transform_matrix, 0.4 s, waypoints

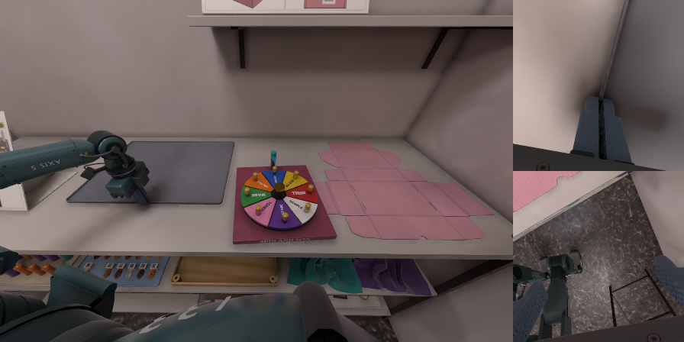R 353 -398 1052, 0 0 -100, 0 -100 0, 110. L 362 475 868, 0 0 -100, 97 26 0, 3. Base. Head 16 40. Camera 111 23 1298, 74 21 -64, 27 -96 0
right matrix: 1.000 -0.001 0.000 0.353 -0.001 -1.000 0.000 -0.398 0.000 0.000 -1.000 1.052; gripper: 0.110
left matrix: -0.258 0.966 0.000 0.362 0.966 0.258 -0.001 0.475 -0.001 0.000 -1.000 0.868; gripper: 0.003
base: 0.000 0.000 0.000
head: 0.275 0.698

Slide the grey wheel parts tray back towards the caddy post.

left matrix: -0.258 0.966 0.002 0.362 0.966 0.258 0.001 0.475 0.000 0.002 -1.000 0.869; gripper: 0.053
